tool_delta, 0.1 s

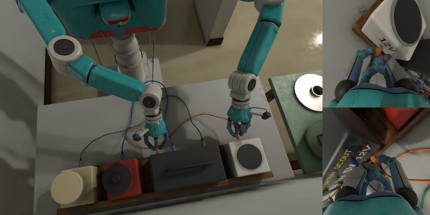R -11 773 116, 9 77 -63, -10 64 77, 0, tips 0 16 97, 11 0 124, 0 -16 73, -10 0 124. L 298 771 166, 13 75 -64, 14 -66 -74, 0, tips 0 -16 97, 10 0 124, 0 16 73, -11 0 124. Base. Camera 840, 0 94 33, 100 -1 0

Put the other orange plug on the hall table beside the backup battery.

R499500502500500500500t500507489i487500494m500499507r512500494 L499500503500500500501t500493489i487500493m500501506r513500493
